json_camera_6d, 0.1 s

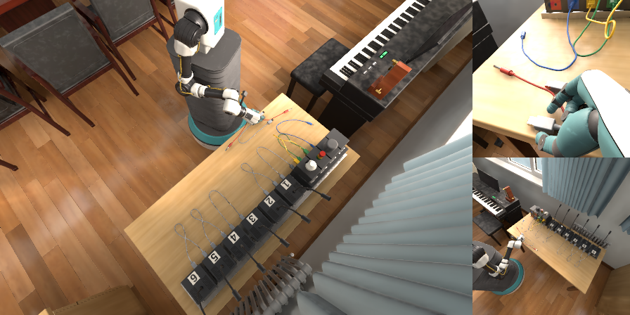R 146 -259 1355, 49 -23 84, 72 66 -24, 16, tips 15 25 124, 15 69 125, 6 43 74, -10 40 66, -21 39 60. Base. Camera 1199, 0 -35 -94
{"arm": {"position": [0.146, -0.259, 1.355], "rotation": [0.495, -0.719, -0.488, 0.716, 0.656, -0.240], "gripper": 0.016, "thumb": [0.015, 0.025, 0.124], "index": [0.015, 0.069, 0.125], "middle": [0.006, 0.043, 0.074], "ring": [-0.010, 0.040, 0.066], "little": [-0.021, 0.039, 0.060]}, "base": [0.000, 0.000, 0.000]}

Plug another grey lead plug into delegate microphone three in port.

{"arm": {"position": [0.145, -0.258, 1.360], "rotation": [0.494, -0.717, -0.492, 0.713, 0.658, -0.243], "gripper": 0.016, "thumb": [0.015, 0.025, 0.124], "index": [0.015, 0.069, 0.125], "middle": [0.006, 0.043, 0.075], "ring": [-0.010, 0.040, 0.066], "little": [-0.021, 0.039, 0.060]}, "base": [0.000, 0.000, 0.000]}
